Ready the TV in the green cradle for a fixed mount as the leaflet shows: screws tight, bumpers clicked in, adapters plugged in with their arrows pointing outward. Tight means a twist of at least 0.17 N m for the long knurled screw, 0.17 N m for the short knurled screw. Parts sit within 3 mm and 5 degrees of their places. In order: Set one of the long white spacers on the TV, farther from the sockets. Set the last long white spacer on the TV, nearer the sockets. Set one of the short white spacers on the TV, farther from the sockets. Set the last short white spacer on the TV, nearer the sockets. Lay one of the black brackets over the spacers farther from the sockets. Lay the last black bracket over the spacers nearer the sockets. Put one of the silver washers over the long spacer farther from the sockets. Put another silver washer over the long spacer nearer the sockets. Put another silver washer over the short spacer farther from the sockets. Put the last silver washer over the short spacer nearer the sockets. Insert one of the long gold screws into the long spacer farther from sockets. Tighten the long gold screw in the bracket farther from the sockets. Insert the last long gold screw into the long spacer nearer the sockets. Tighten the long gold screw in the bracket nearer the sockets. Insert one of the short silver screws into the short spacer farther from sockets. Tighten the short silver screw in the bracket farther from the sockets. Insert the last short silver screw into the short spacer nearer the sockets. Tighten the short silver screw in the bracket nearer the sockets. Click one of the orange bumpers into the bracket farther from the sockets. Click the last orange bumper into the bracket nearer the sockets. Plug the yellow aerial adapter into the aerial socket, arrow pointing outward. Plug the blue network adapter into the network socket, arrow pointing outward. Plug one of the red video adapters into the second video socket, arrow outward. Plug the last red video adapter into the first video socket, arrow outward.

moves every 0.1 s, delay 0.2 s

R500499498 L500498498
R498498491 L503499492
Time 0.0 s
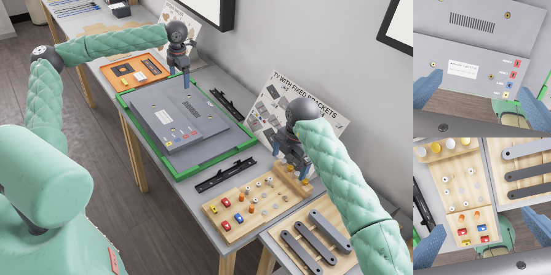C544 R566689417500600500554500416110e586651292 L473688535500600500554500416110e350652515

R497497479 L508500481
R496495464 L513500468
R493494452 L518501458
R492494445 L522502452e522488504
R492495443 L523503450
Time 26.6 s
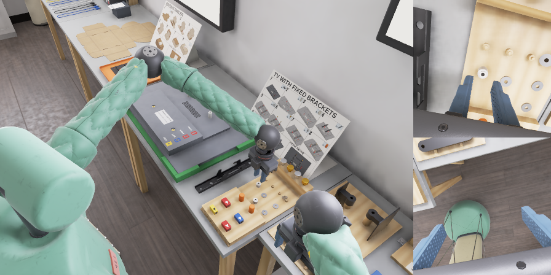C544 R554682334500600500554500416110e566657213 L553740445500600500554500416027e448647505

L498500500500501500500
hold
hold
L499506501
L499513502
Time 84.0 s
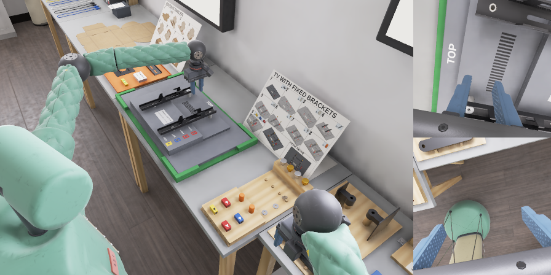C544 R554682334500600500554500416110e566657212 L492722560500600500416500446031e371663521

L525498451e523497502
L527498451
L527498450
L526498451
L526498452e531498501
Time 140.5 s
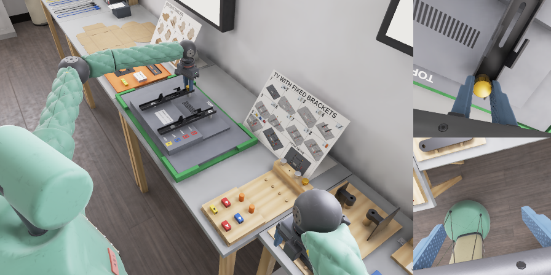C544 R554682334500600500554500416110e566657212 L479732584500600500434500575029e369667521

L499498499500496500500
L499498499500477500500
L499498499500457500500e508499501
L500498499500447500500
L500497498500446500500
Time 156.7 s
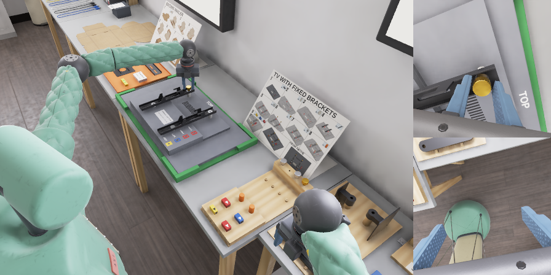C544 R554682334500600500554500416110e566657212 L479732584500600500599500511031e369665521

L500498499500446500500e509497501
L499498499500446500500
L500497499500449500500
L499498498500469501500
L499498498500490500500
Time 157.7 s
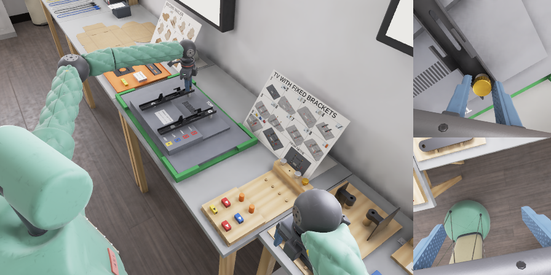C544 R554682334500600500554500416110e566657212 L479732584500600499525501597026e370664521

L499498499501500500500
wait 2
L499498499500522500500e508500501
L500498499500545500500
L500498499500553500500e507500500
L500498499500553500500
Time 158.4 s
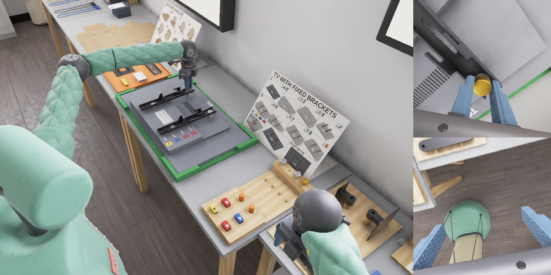C544 R554682334500600500554500416110e566657212 L479732584500600499547501588023e370664521

L500498499500553500500
L500498499500554499500e507501501
L500498499500554499500
L500498499500554499500
L500498499500554499500e507502501
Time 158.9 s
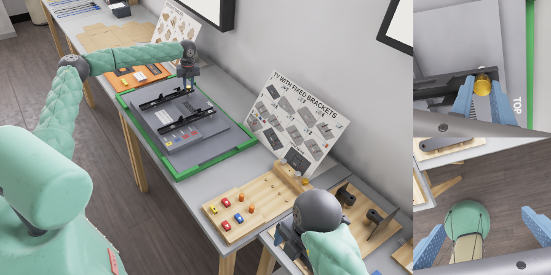C544 R554682334500600500554500416110e566657212 L479732583500600499600500508023e370665521

L500498499500552499500
L500498499500545499500
L500498499500537499500e507501501
L501498499500533499500
L501498499500531499500
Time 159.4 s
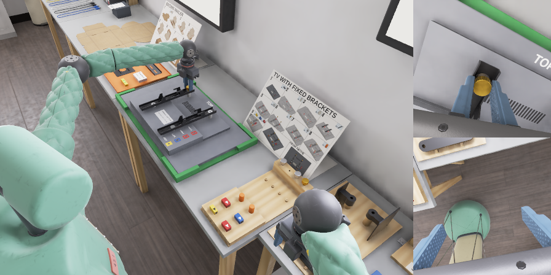C544 R554682334500600500554500416110e566657212 L479732584499600500562500422023e370665521

L501498499500531499500
L501497499500531499500e508499501
L501497499500531499500
L501497499500532499500
L501497499500532499500
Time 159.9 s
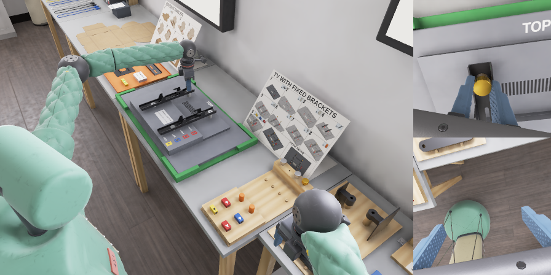C544 R554682334500600500554500416110e566657212 L479732584499600500515500401023e370665521

L501497499500531499500
L501497498500531499500e507499501
L501497498500531500500
L501497498499531500500
L501497498499530499500
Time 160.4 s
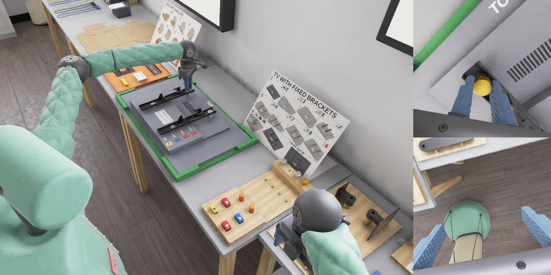C544 R554682334500600500554500416110e566657212 L479732584500600500457500410023e369666521

L501497498500522499500
L501497498500514500500
L501497498500511500500
L501497498500511500500
L501497498500511500500e509498501
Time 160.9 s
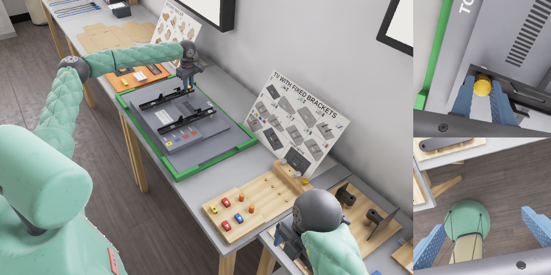C544 R554682334500600500554500416110e566657212 L479732584500600500424500435023e369666521

L501497498500510500500
L501497498500510500500
L501497498500510500500
L500497498500511500500
L500497498500511500500
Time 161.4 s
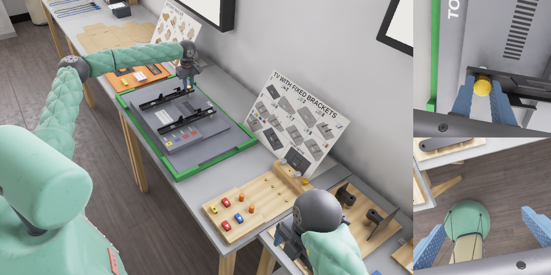C544 R554682334500600500554500416110e566657212 L479732584500600500413500452023e369666521

L500497498500510500500
L501497498500510500500
L500498498500500500500
L500498498500495500500
hold
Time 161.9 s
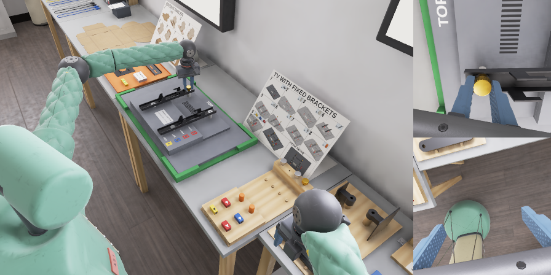C544 R554682334500600500554500416110e566657212 L479732584500600500405500468023e369666521

hold
hold
L499498498500513500500
L499498498500524500500
L499498498500518500500
hold
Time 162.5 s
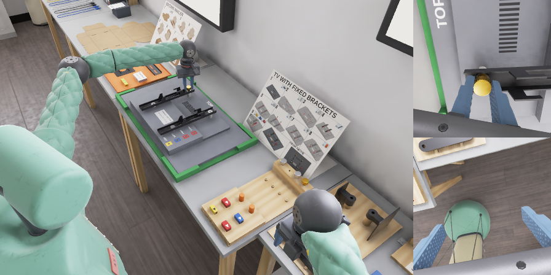C544 R554682334500600500554500416110e566657212 L479732584500600500402500481023e369667521

hold
L500498498500509500500
L499498498500515500500
L499498498500511500500e508498501
hold
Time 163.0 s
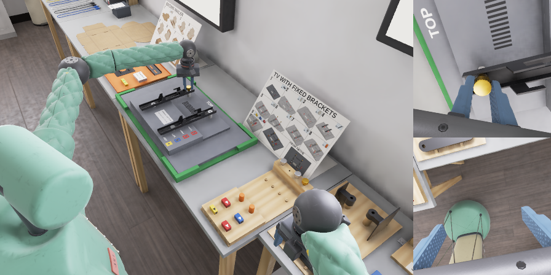C544 R554682334500600500554500416110e566657212 L479732584500600500400500494023e369667521

hold
L499498498500501500500
L499498498500502500500
L499498498500507500500
L499498498500512500500
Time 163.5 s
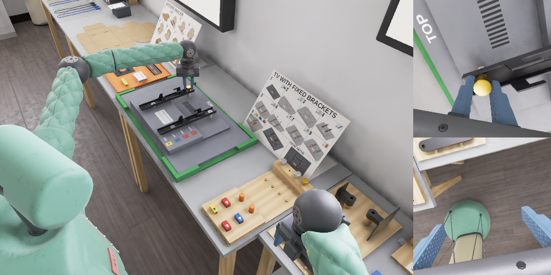C544 R554682334500600500554500416110e566657212 L479732584500600500400500501023e369666521

L499498498500510500500
hold
hold
L499498498500500500511
hold
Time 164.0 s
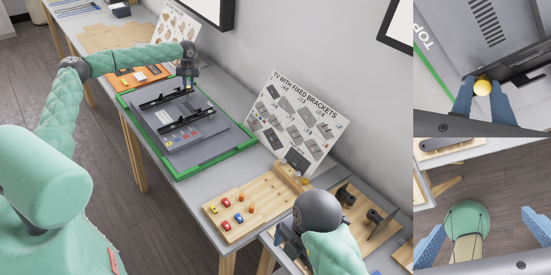C544 R554682334500600500554500416110e566657212 L479732584500600500401500512023e369667521

hold
hold
L500496499
L500486499
L502475496
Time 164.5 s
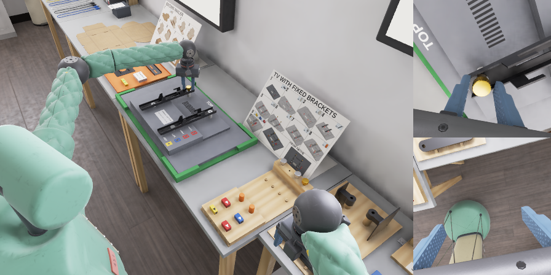C544 R554682334500600500554500416110e566657212 L479732584500600500401500512034e369667521

L511474484500496500500
L522480470500492500500e516493502
L530488462500490500500e519494502
L533494459500489500500e524496503
L534498457500489500500e523498502
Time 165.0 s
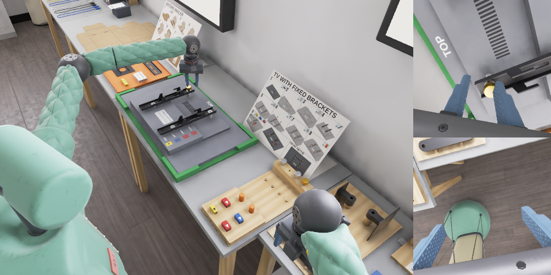C544 R554682334500600500554500416110e566657212 L488722573500600500400500502034e372663521

L534499456500488500500e526497502
L533498457500488500500
L534497456500489500500
L533498457500489500500
L534498456499488500500e533496500
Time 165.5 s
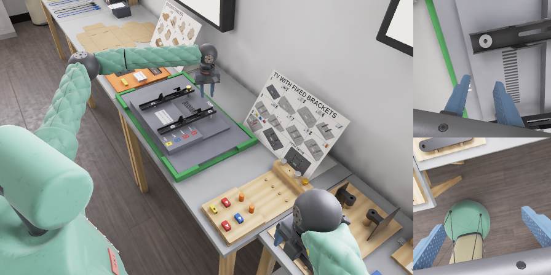C544 R554682334500600500554500416110e566657212 L504722552500600501402500482034e380662521

L533499457499488499500e535496500
L533498457500489500500e537498499
L534498456500489500500e539499498
L533499458500488500500e538500497
L533498458500488499500e541496495
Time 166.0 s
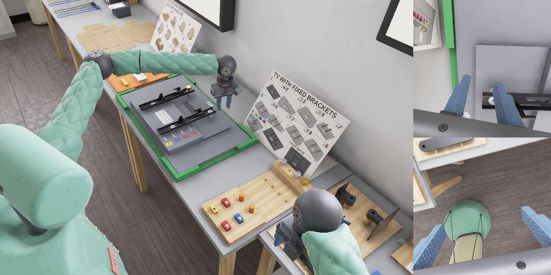C544 R554682334500600500554500416110e566656212 L523722528500600500408500461034e395660521

L534499457500489500500
L533498457500489500500
L534497457500488499500e542499492
L533499457500488499500e544498490
L533499457500488500500e546499488
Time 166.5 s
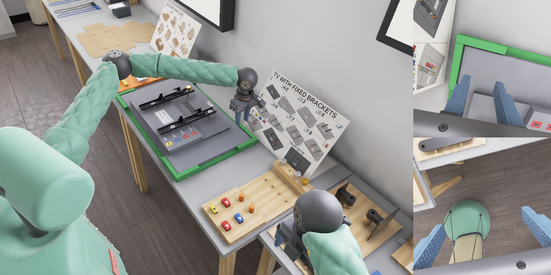C544 R554682334500600500554500416110e566657212 L541722505500600500418500442034e413658519

L533499458500489500500e547500486
L533498457499489500500e547499484
L533499457499488500500e545501483
L532499459500488499500e544502482
L533498458500489499500e547503479
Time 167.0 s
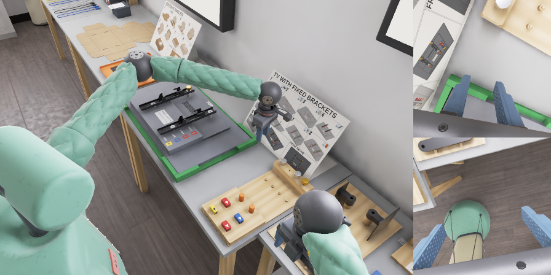C544 R554682334500600500554500416110e566657212 L560722482499600500433499425034e435656512

L532498459500489500500e546502477
L532499458500488500500e545501475
L533499457500488499500e545502473
L532499459500489499500e543504472
L532499460500489499500e543505470
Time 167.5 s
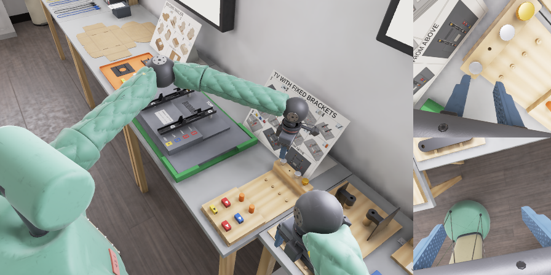C544 R554682334500600500554500416110e566657212 L580722456499600500454500411034e461654499

L529505462500489499500e541508470
L525513467500490500500e536512472
L515518480
L506518492
L500511499
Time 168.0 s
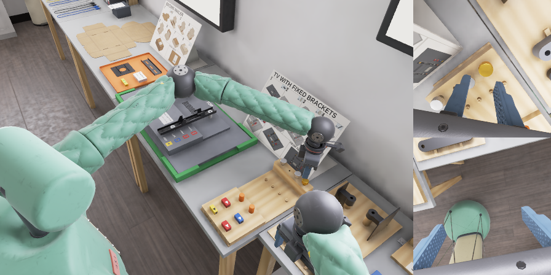C544 R554682334500600500554500416110e567657213 L595726438499600500470500405034e477656487

L498502500500500499500
hold
hold
hold
hold
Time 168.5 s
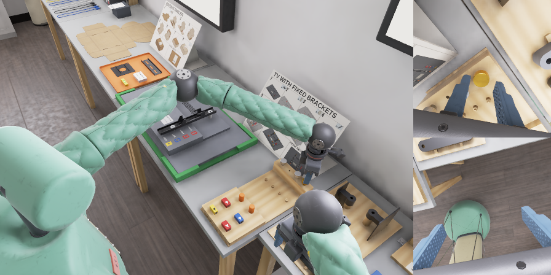C544 R554682334500600500554500416110e567657213 L595731437500600500470500405034e479659486

L498499501
L497499502
hold
hold
hold
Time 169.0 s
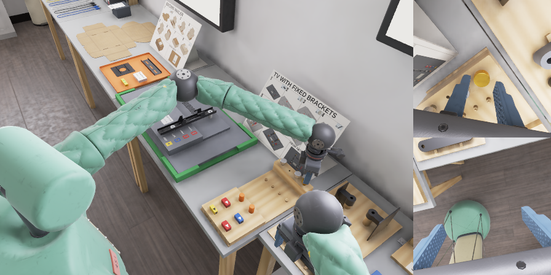C544 R554682334500600500554500416110e567657213 L595731438500600500470500405034e478659486

L500505501
L500512501
L499514501
L499512500
L498506500
